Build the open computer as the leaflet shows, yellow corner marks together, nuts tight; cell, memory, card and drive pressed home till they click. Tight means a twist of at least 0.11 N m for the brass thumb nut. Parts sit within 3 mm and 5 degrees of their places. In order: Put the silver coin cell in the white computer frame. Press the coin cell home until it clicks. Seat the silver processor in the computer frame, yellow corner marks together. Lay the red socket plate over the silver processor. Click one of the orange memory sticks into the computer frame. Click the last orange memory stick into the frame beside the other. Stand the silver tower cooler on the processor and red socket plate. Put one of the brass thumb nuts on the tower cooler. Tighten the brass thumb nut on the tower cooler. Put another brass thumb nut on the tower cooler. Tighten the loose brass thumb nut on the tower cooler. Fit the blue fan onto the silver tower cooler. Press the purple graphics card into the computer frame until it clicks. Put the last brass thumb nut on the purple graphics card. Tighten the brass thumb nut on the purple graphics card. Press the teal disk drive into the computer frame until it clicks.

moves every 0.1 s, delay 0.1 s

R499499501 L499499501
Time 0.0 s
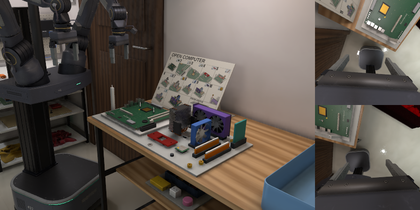C520 R402568565500600500452500412110e329485579 L452580631500600500452500412110e416487692

B500497502
B499490507
B497481515
B496472523
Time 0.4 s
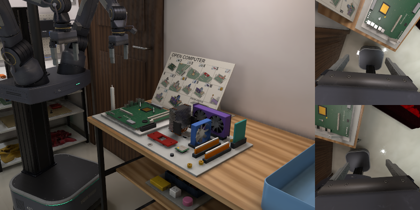C520 R403567564500600500454500411110e329485577 L451580631500600500454500411110e415487692

R498500499 B495462529
B494455535
B494448540
B494442545
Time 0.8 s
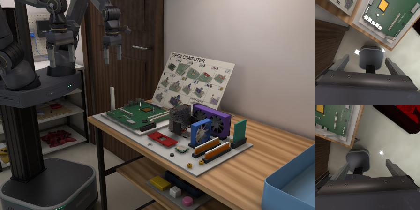C520 R401568554500600500464500407110e327485558 L441579626500600500464500407110e398487682

B493437549
B493434552
B493434551
B493432553
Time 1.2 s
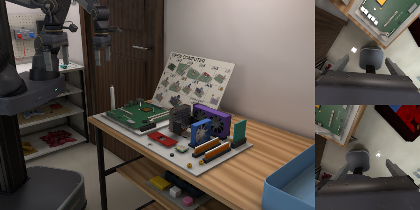C520 R401568541500600500477500403110e327485539 L431579618500600500477500403110e384487670

B493433552
B493437550
B493440548
B493446543
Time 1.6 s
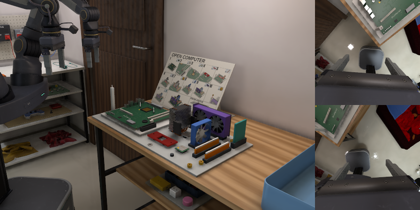C520 R403568527500600500492500400110e330485514 L421579608500600500492500400110e366487652

B494452537
B495459532
B496468524
B497477518
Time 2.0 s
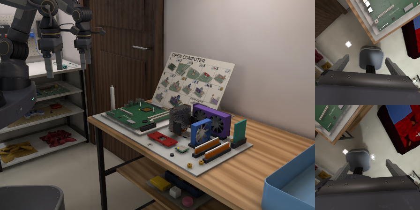C520 R406568517500600500503500400110e335485495 L415579599500600500503500400110e354487636

L499500502 B498486511
B500494505
B503495505
B507488512
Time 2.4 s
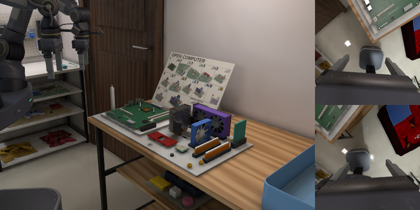C520 R407568516500600500506500400110e337485489 L413580598500600500506500400110e351487631

B512479520
B517472528
B521465535
B524459540
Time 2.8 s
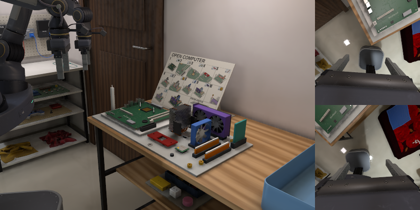C520 R419568513500600500514500401110e352485480 L419580595500600500515500401110e354487623

B527454545
B531450551
B533447554
B536443558
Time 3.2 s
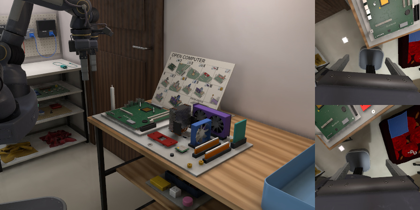C520 R437568510500600500527500404110e371485471 L426580592500600500527500404110e358487613

B537441559
B536442558
B535443557
B535444557
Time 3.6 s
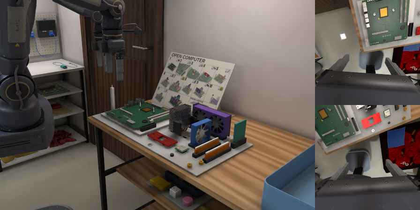C520 R464568510500600500544500410110e405485460 L438580588500600500544500410110e367487597

B533448553
B531450551
B527455545
B524459541
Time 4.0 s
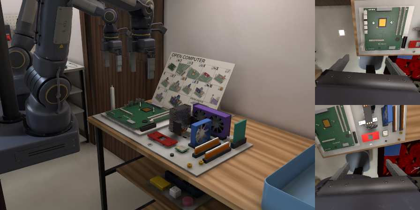C520 R487568515500600500558500418110e438485456 L449580588500600500558500418110e377487585

B519467533
B516473527
B512480520
B507488512
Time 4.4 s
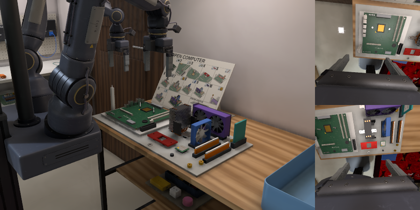C520 R500568519500600500565500424110e459485455 L455580588500600500566500424110e385487577

hold
hold
hold
hold
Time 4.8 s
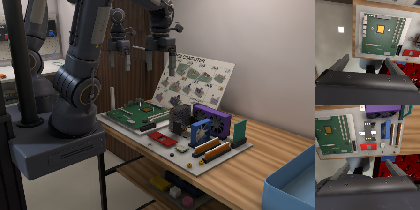C520 R501567520500600500567500425110e463485456 L456579588500600500567500425110e386487576

R500502499500500500460 L498499500
R497511498500500500460 L488497504
R494522496500501500460 L476494509
R493534495500504500460 L467491513
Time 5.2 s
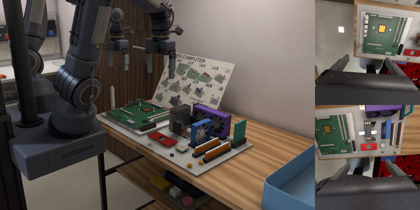C520 R501571519500600500566500425101e464485456 L453579589500600500566500425110e384487576

R492543493500506500460 L461490516
R492547492500507500460 L460490516
R492549492500507500466 L460490516
R491549492500507499500 L460490516
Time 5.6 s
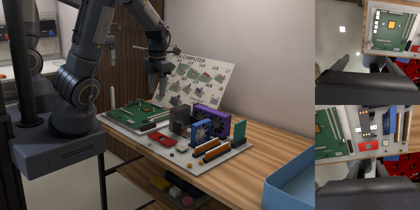C520 R498590516499600500559500419045e467485460 L437575596500600500567500425110e370485574

R491548492501508499500 L459490516
R491549492501508500500 L459490516
R492548492500507500500 L460490516
R492546493500506500500 L460490516
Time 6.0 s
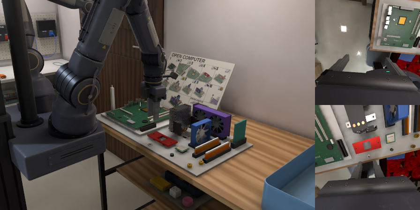C520 R494615513500600500549500413032e479490474 L417570605500600500566500425110e353484567

R493542494500506500500 L460490515
R494533494 L461490515
R496522496501501499500 L463490514
R497512497 L468491512
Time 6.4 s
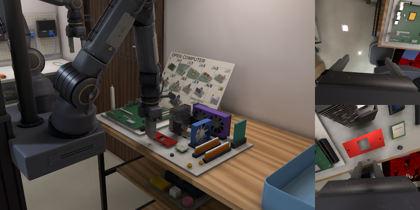C520 R492629511499600500544500410032e485496485 L402566611500600500566500425110e346485562

L477494508
R500499500500500500500 L487497504
L496499501
hold
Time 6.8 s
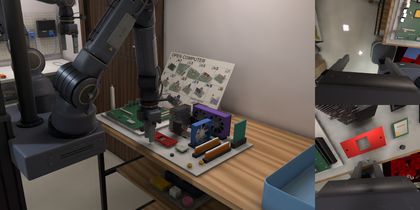C520 R491631510500600500543500410032e486497489 L394564614500600500566500425110e342485559

hold
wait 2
L499499498
R499499499
hold
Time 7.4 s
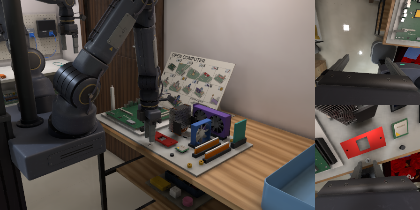C520 R491631511500600500543500410032e486497489 L394564614500600500567500425110e342485559

L499499499
R500500499
hold
R500504499
R501513499
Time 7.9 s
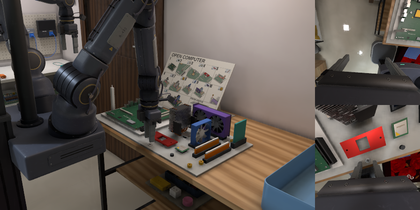C520 R491631510500600500543500410032e486497489 L394564614500600500567500425110e342486558

R502516498
R501513498
R499508499
hold
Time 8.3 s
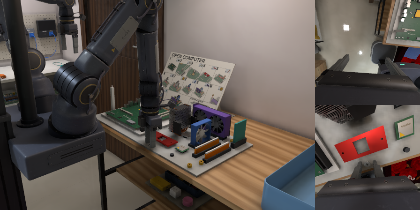C520 R492637510500600500543500410032e489501494 L394564614500600500567500425110e342486559

hold
hold
L500499499
R499501500500500500495
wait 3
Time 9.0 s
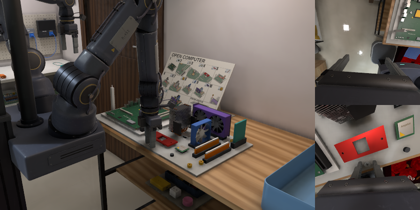C520 R492637510500600500543500410032e488502495 L394564614500600500567500425110e342486559

R500501499500500500495
hold
R500501499500501500495
hold
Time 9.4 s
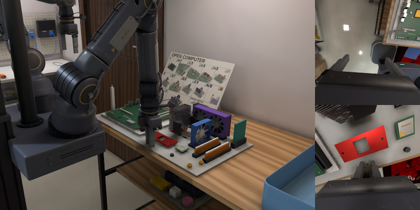C520 R492637510500600500543500410022e488502495 L394564614500600500567500425110e342485559

R499501499500500500495
hold
R499501499500500500495
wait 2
R499489501
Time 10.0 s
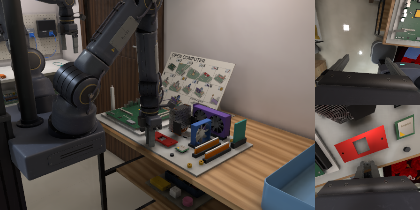C520 R492637510500600500543500410018e488502495 L394564614500600500567500425110e342485559

R498478505
R496475519500503500500
R494479534500506500500
R492486544500508500500
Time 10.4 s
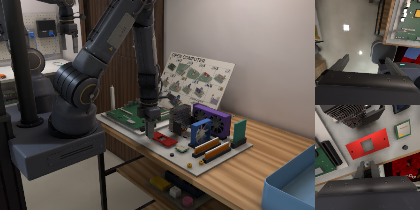C520 R491628519500600500539500408018e483496491 L394564614500600500567500425110e342486559

R491493548500509501500
R491496548500508501500e496508525
R492496548501508500500e495508525
R492496547501508499500e493508526
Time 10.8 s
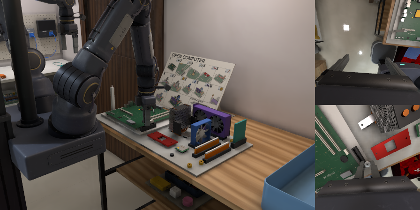C520 R487625538499600499528500404018e481498499 L394564614500600500567500425110e342486559

R492497542500507500500
R494504530500505500500
R497511516501502500500
R500509505501501500500
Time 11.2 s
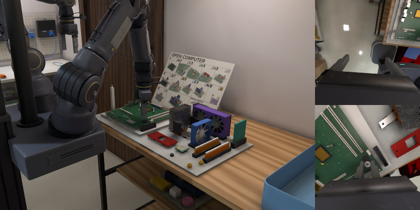C520 R485626554500600499519499402018e478502510 L394564614500600500567500425110e342485558

R500502500
hold
hold
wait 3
R501500498
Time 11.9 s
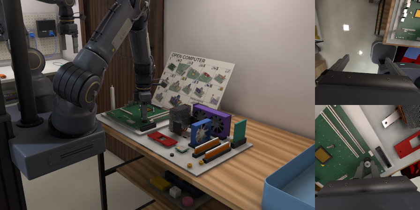C520 R485628555500600500518500402018e478504512 L394564614500600500567500425110e342485558

hold
hold
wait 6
R499502499
R499506498
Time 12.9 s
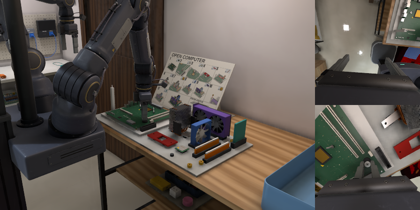C520 R485628554500600500518500402018e479504512 L394564614500600500567500425110e342485558

R499507498
R500505499
hold
hold
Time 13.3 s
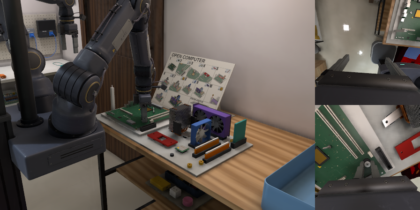C520 R485630554500600500518500402018e479505514 L394564614500600500567500425110e342485558

R500500499501500500510
R500500499501500500508
hold
hold
hold
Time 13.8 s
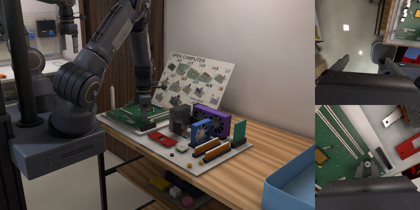C520 R485630554500600501518501402018e479505513 L394564614500600500567500425110e342485559

hold
hold
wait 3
R499496499
R499492499500500500495
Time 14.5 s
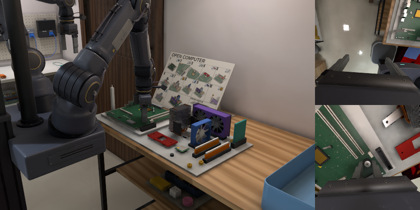C520 R485631554500600501518501402026e479505513 L394564614500600500567500425110e342485559

R499493499
hold
hold
hold
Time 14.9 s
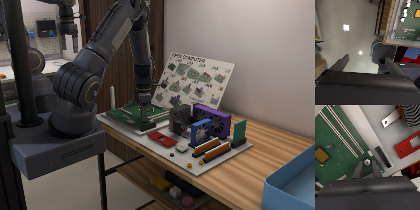C520 R484628554500600501518501402026e479504512 L394564614500600500567500425110e342485558

R500500499500500500495
hold
R500499499500500500495
hold
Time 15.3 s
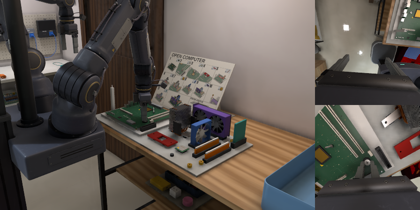C520 R485629554500600500518500402016e479504512 L394564614500600500567500425110e342485558

R500499499500500500497
hold
R500500499500500500497
hold
